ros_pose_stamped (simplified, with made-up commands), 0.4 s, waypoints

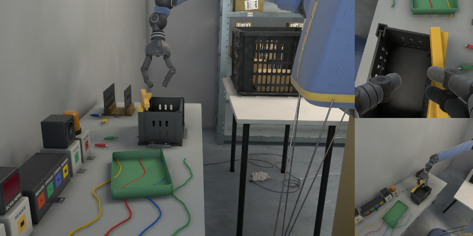R 714 -48 227, -7 40 -91, 98 22 2, 35, tips 0 -30 177, 15 28 178, -15 28 178. Base. Camera 410 1340 516, 15 -94 -30, -99 -16 0
pose: {position: {x: 0.7136, y: -0.0481, z: 0.2269}, orientation: {x: -0.610, y: -0.764, z: -0.140, w: 0.156}}
gripper: {position: 0.0352}
thumb: {thumb_x: 0.0000, thumb_y: -0.0296, thumb_z: 0.1769}
index: {index_x: 0.0152, index_y: 0.0284, index_z: 0.1782}
middle: {middle_x: -0.0152, middle_y: 0.0279, middle_z: 0.1782}
base: {forward: 0.0000, left: 0.0000, turn_left: 0.000}

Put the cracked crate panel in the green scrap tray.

pose: {position: {x: 0.6184, y: -0.0530, z: 0.2383}, orientation: {x: -0.659, y: -0.719, z: -0.166, w: 0.142}}
gripper: {position: 0.0353}
thumb: {thumb_x: 0.0000, thumb_y: -0.0295, thumb_z: 0.1769}
index: {index_x: 0.0152, index_y: 0.0286, index_z: 0.1781}
middle: {middle_x: -0.0152, middle_y: 0.0277, middle_z: 0.1781}
base: {forward: -0.0001, left: 0.0001, turn_left: 0.000}
